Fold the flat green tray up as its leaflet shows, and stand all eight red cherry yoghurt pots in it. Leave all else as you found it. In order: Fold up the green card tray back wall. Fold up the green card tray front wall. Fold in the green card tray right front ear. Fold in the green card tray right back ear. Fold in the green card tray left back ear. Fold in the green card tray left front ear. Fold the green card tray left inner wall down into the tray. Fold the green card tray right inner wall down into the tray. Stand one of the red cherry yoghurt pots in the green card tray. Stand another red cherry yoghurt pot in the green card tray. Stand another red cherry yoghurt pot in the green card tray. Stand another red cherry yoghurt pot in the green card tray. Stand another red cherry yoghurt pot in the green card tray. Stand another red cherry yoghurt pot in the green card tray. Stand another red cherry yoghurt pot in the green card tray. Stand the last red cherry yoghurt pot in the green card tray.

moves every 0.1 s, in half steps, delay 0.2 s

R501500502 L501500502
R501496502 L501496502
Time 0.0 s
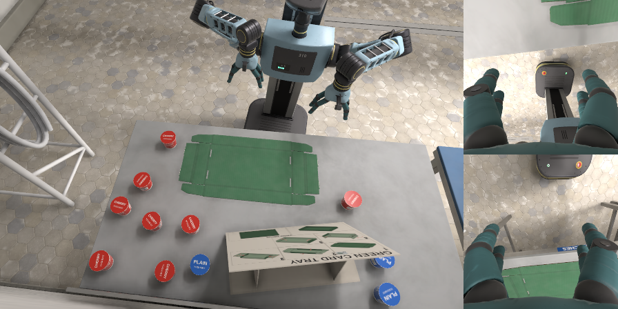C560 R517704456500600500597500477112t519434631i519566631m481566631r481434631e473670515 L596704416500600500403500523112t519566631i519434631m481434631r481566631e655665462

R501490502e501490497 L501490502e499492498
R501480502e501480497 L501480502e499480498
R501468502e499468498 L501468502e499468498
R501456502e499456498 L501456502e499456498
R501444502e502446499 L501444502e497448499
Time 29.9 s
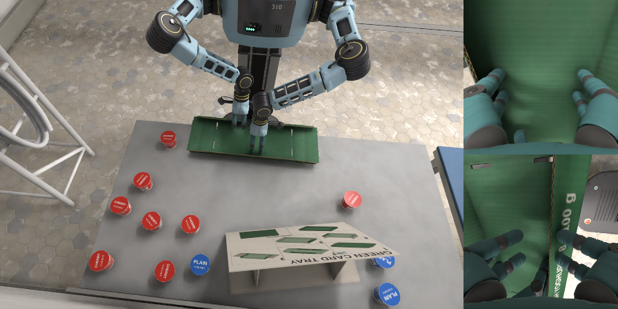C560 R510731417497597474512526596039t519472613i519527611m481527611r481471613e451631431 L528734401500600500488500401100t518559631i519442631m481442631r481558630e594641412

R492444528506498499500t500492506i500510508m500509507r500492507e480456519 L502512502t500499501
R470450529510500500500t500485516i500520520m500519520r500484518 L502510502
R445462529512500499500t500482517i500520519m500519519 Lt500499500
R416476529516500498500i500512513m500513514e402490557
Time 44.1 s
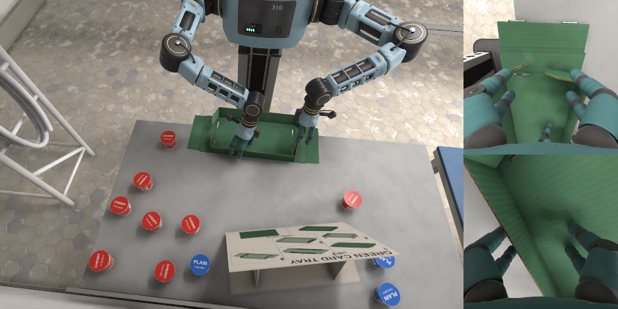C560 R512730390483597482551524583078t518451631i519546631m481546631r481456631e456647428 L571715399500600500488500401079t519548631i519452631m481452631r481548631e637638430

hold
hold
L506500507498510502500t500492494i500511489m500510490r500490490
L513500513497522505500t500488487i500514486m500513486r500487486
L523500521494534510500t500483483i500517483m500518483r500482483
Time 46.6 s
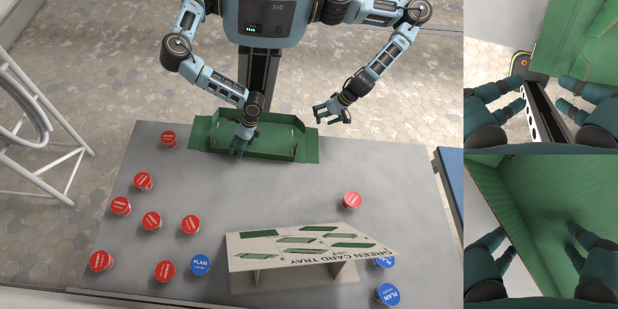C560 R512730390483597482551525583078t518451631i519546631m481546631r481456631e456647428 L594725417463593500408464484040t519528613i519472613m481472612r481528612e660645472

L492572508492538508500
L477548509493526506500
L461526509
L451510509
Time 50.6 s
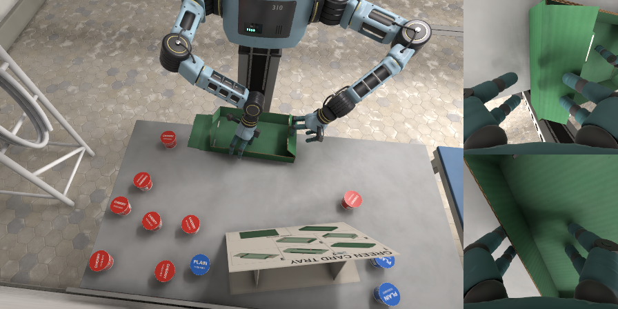C560 R512730390483597482551525583078t518451631i519546631m481546631r481456631e456647428 L568722399458591507410458512056t519535619i519463619m481463619r481535618e647643440

Lt500503501
hold
Lr500503501
Lr500503501
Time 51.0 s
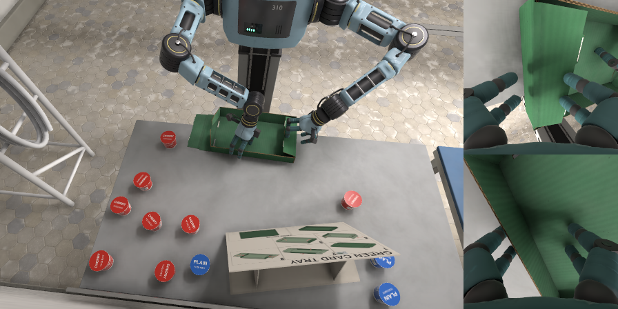C560 R512730390483597482551524583078t518451631i519546631m481546631r481456631e456647428 L565725399458591506410458512057t519537619i519463619m481463619r481535618e644644437

Lr500503501
R498504500
R500488502498492502500 Lt500501500
R505472503498484502500
R509462512502474500500
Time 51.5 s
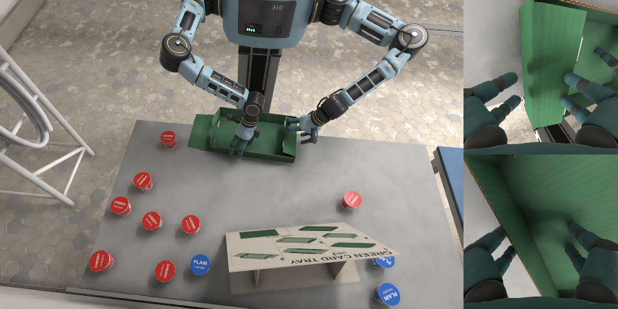C560 R512730390483597482551524583078t518451631i519546631m481546631r481456631e456647428 L565725399458590506410457512058t519537619i519463619m481463619r481537619e644644437

R512460524507470494500t501498500i500505500m500504499r500494500 L499502504
R512464536512466491500e475476508 Lt500499500e497500497
R512466542516462488500i500504500
R513468548518460488500t500499500m500502500
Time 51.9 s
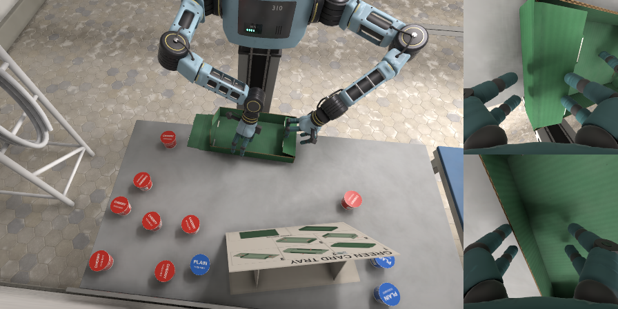C560 R513726391485597481541524588078t518452631i519546631m481546632r481455631e455645429 L564725399458590506410457512058t519538619i519463619m481463619r481537619e644644437

R515470556522462487500
R518478570528472488500
R521486585537484492500 Lr500500501
R523496601542492495500 Lr500499500
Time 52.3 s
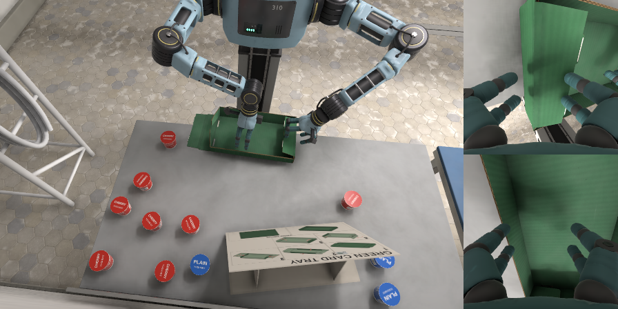C560 R515721398495599487524513596084t519450631i519550631m481550631r481450631e450642430 L564725399458590506410457512058t519538619i519463619m481463619r481538619e644644437

R523500612545498498500 Lt500498500
R524502614545500498500
R522508604543502498500
R516526572531502499500
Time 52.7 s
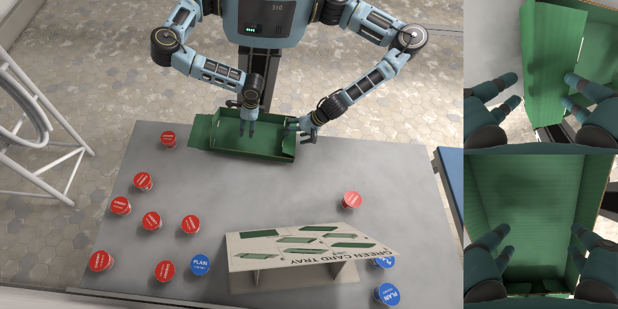C560 R519719413499600507517493598084t519450631i519550631m481550631r481450631e449643430 L564725399458590506410457512058t519537619i519463619m481463619r481538619e644644437

R508548537
R503558512508500500500 Lt500498499
R498558498 Lr500499500
R493544497502492500500
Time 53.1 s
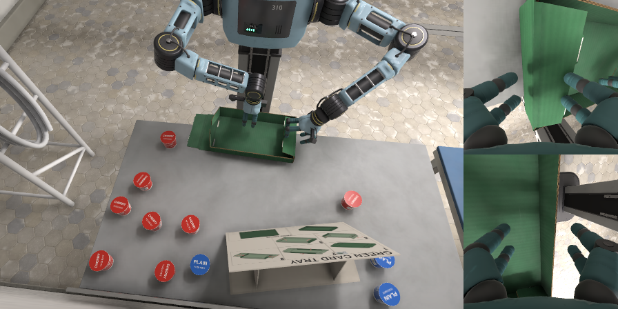C560 R522723426499597525517476595084t519450631i519550631m481550631r481450631e451648430 L564725399458590506410457512058t519537619i519463619m481463619r481537619e644644437

R491528496500484500500 Lt500500501
R487514497500472500500 Lt500501501r500498500
R483508496500462500500
R483508496500454500500
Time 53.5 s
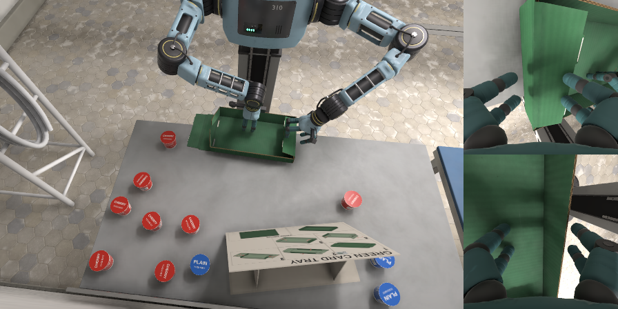C560 R521730425499596526514474595084t519450631i519550631m481550631r481451631e452652430 L564725399458591506410457512056t519535618i519463619m481463619r481537619e644644437

R480506494502452502500 L500504502t500501500
R480506494502450502500 L500512498498504492500
R482506492502452502500r500498501 L497520497496506484500i500502500m500502500r500498500
R486506493502464502500i500498500 L495526495497506476500t500499499i500502499m500502499r500497499
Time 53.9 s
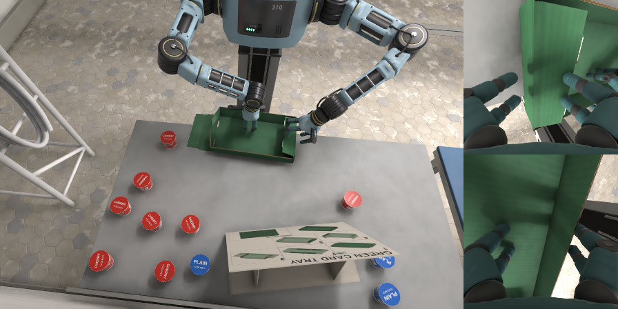C560 R519730424495597524497475597084t519450631i519550631m481550631r481451631e453651430 L564725399458591506410457512056t519536619i519463619m481463619r481537619e644644437

Ri500497500 L495530497495504470500t500497498i500503498m500503498r500496498
Ri500496500 L494530499495502468500t500494499i500508498m500508498r500491498
L494528501494500466500t500488497i500517495m500517495r500482495
Ri500496501 L496528501495500468500t500483493i500525489m500525489r500474489
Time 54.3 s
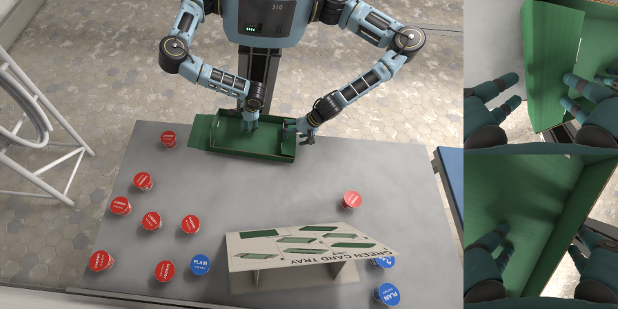C560 R517730423489597522475476594087t519450631i519553631m481550631r481450631e454650430 L564727399465593506408464515055t519536618i519464619m481464619r481536619e640644433

L498526500495500470500r500478490
R497506503r500498501 L500522502496500474500t500493495i500510493m500510493r500487492
L498518502495500477500t500499499i500504497m500504497r500495497
L497516503496500480500t500502501i500499501m500499501r500501500
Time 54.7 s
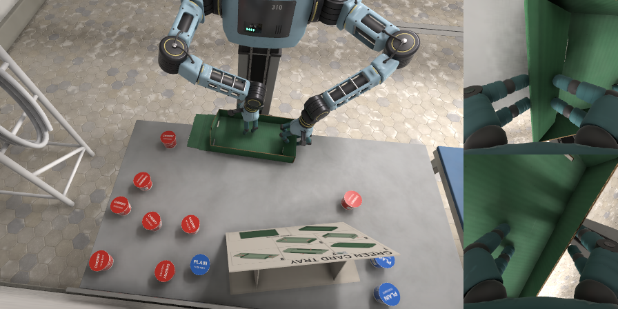C560 R517730423489597522473476593085t519450631i519551631m481550631r481451631e454650429 L564732398483598503403482516022t519520612i519482612m481481612r481520613e634643427

Ri500497500 L498516502496502482500t500504502i500496503m500496503r500505502
Ri500497500 L500518502498502482500t500506502i500494503m500494503r500508503
Rr500498500 L504518501498502482500t500503502i500497502m500497502r500505503
L506514501498500482500t500504501i500496501m500496501r500505502e471494482
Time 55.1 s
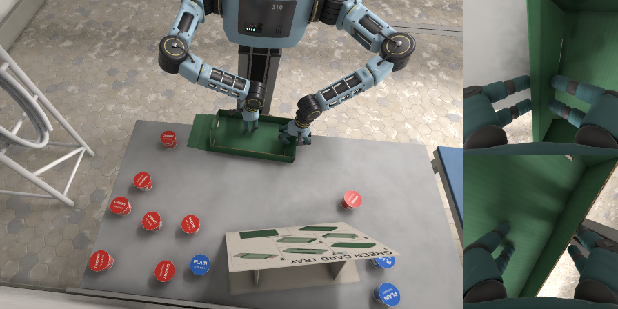C560 R517730423489597522473476593084t519450631i519550631m481550631r481450631e454650430 L564734398493600501402493516022t519520612i519482611m481481611r481519611e630643424

Re511496495 L507510503498500484500t500504500i500505496m500505496r500504500
L507508503499500486500t500501498i500509493m500510493r500499497
L504506501499500486500
Rr500499500 L504506501498500492500t500498499i500506497m500506497
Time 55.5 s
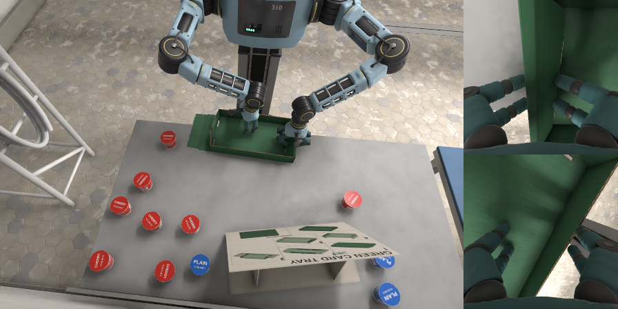C560 R517730423489597522473476593083t519450631i519549631m481550631r481450631e454650429 L564736398502600500401502517031t519526613i519478612m481478612r481525613e625642421

L504502501500500498500t500498499m500504498r500496499
Ri500498501 L504502501t500498499m500504498
L506502501500500502500t500497499i500504498r500495499
L506500501503500512500m500504498r500494498
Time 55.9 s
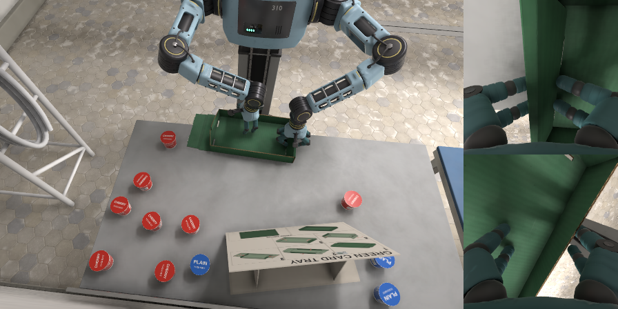C560 R517730423489597522473476593084t519450631i519550631m481550631r481450631e454649429 L565736398507600499402507516025t519525611i519484608m481484608r481525611e623642420

Ri500498500 L504496501503500522500t500495498i500506498m500506498r500493496
L504494501506500534500t500495497i500506498m500506498r500492495
L502494502507500539500t500493495i500510498m500510498r500490493
L502494502507500541500m500510497r500490493
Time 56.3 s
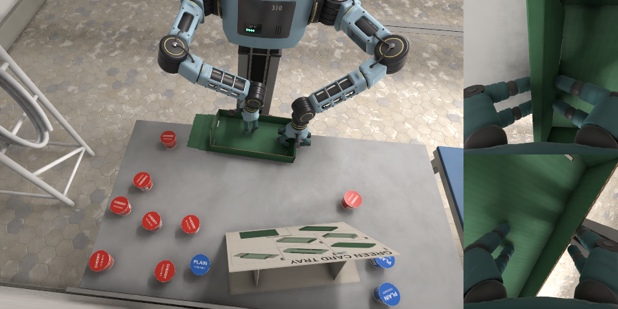C560 R517730423489597522473476593084t519450631i519550631m481550631r481450631e454649429 L566737398502600500401502517020t519524611i519487607m481487607r481523611e626642421

L500494502507500539500t500494495i500509496m500509496r500490493
L500494500505500530500t500494496m500509495r500489493
Lt500493495i500508495r500489492
Li500509495r500488492
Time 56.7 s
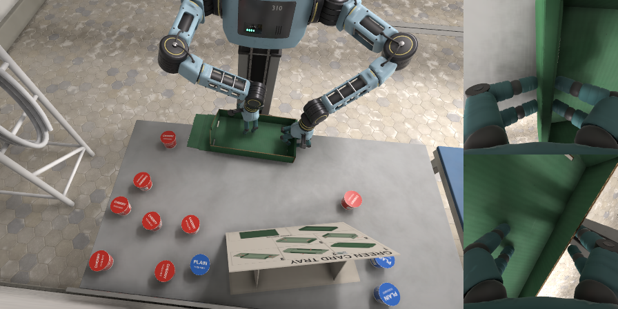C560 R517730423489597522473476593084t519450631i519550631m481550631r481450631e454649429 L566736398482598504403482516015t519522609i519491608m481491608r481522609e634644427

L498496500m500509494r500487491
Rr500499501
Lt500492495i500510494m500510493r500486490
L498496502500500498500
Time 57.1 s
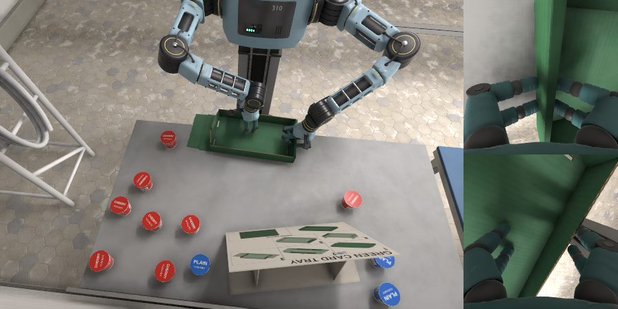C560 R517730423489597522473476593084t519450631i519550631m481550631r481450631e454649429 L566736398475597505405475516014t519522609i519492608m481492608r481522609e637645429

L497500503497500486500t500491494i500511492m500511491r500485489
L495502503494500473500
L495504503493500461500t500490494i500512491m500512491r500484488
L497504503492500457500
Ri500499500 L497504503492500457500i500514490m500514489
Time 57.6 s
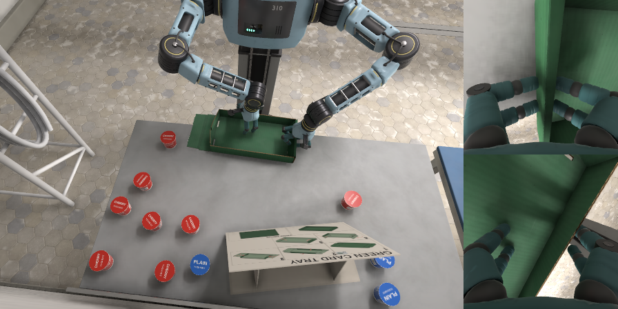C560 R517730423489597522473476593084t519450631i519550631m481550631r481450631e454649429 L566736398480598504403480516013t519521608i519492608m481492608r481521609e635645428

L498504502494500464500i500515488m500515487r500485490
L498504502497500486500t500491495i500516486m500516485r500485490
L500502502502500510500i500517484m500517484
L500502502507500529500
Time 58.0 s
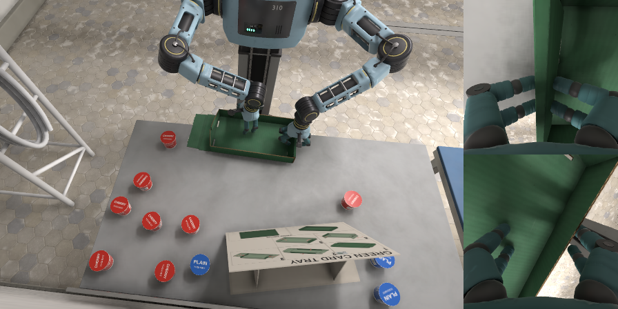C560 R517730423489597522473476593084t519450631i519550631m481550631r481450631e454649429 L566736398499600500401499516013t519520607i519490610m481490610r481520607e627643422

L500500502508500537500
Rr500499500 L497498503507500541500m500516484r500486492
L497496503506500537500
Rr500499500 L494494501504500528500e528504522
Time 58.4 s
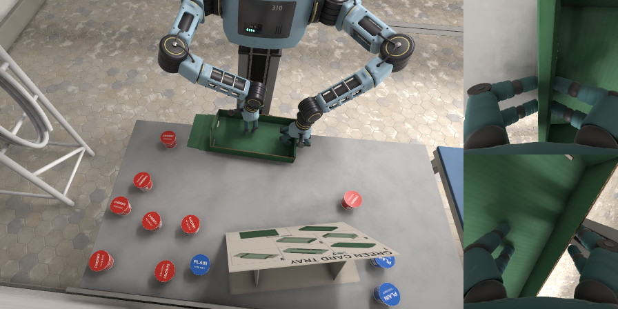C560 R517730423489597522473476593084t519450631i519550631m481550631r481450631e454649429 L566736398492600502402492516011t519519607i519492609m481492609r481519606e631644425

Ri500497501
hold
L496494501
hold
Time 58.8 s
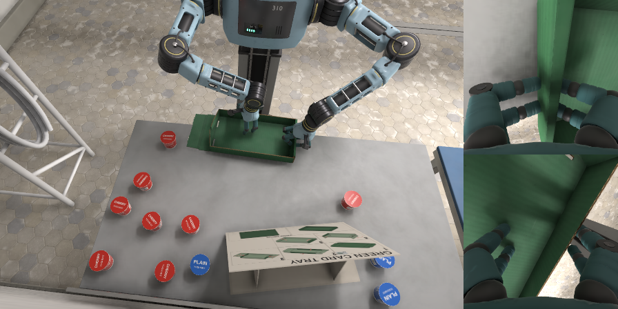C560 R517730423489597522473476593085t519450631i519551631m481550631r481451631e454649429 L566736398475597504404475516008t519518607i519494607m481494607r481518607e637645429

Ri500496500
Rr500498501 L497496503500500498500
L493500504497500486500
L490504502495502470500
L490506502493502461500t500494496m500513487r500488492
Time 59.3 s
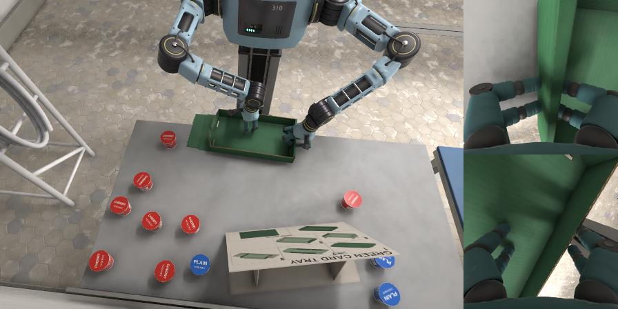C560 R517730423489597522473476593085t519450631i519551631m481550631r481450631e454649429 L566736398475597504405474516007t519518607i519494607m481494607r481517607e637645429

Ri500496500 L492510502492500457500
L494512501494500466500t500495497r500489494
R498504500r500497500 L496514501t500496498i500510491m500510491r500492496
R499488504 L498512500t500499499i500503498m500503498r500498500
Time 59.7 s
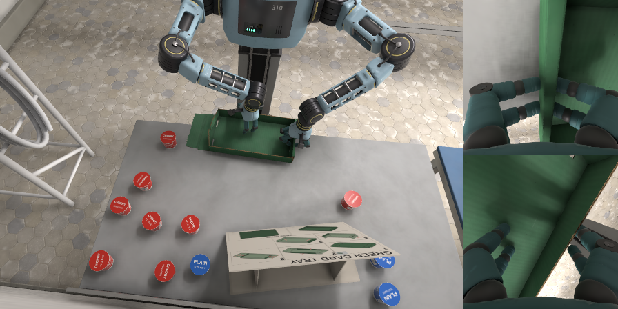C560 R517730423489597522473476593084t519450631i519550631m481550631r481451631e454649429 L566737398493600501402493516005t519517607i519495606m481495606r481516605e631644424

R500468508 L498506500t500502500i500498502m500498502r500502502
R492446508i500497501 L498498500t500504500i500495502m500496502r500504502
R481434508502498502500t500505500m500494500r500504500 L498486502t500501500i500498502m500498502r500501501
R466446512497490497500t500511491i500501500m500488490r500511494 L498466502t500502500i500497501m500497501r500503500
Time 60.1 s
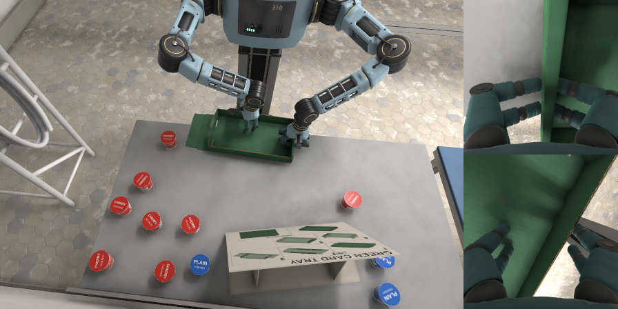C560 R517729423488597522473475593082t519450631i519548631m481550631r481449631e454649429 L566737398498600501401498516005t519517607i519495605m481495605r481516605e627643422

R449464518494482491500t500511489i500501500m500488489r500511494 L499444504t500504501i500492501m500491501r500505502
R429480522489472486500t500517483m500483483r500514486 L498424502t500506502i500483502m500484502r500507504
R414488526485466481500t500508495i500494500m500493498r500511495 L499416504500498498500t500503501i500486502m500486502r500505503
R404490528485460479500t500507500i500479499m500488499r500515497 L496432501500484498500t500511509i500480510m500480510r500515512
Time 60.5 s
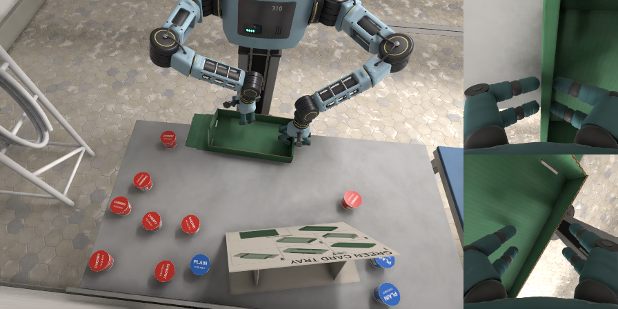C560 R511720425489597520468477592070t519461623i519548631m481539623r481458627e448644431 L565732398499600500401499517016t519521608i519489607m481489607r481521607e628642422

R400490529484458477500t500503496i500493493m500496495r500504494 L494456501500468498500t500518519i500473523m500472523r500521522e500480502
R398492529483456477500t500503494i500487481m500499494 L492480502500456500500t500524521i500476521r500524520e498488498
R398492529483456477500m500501494 L495490503500450500500
R398492531483458477500i500498491m500500496r500502494 L495494503500448500500i500491504m500491504
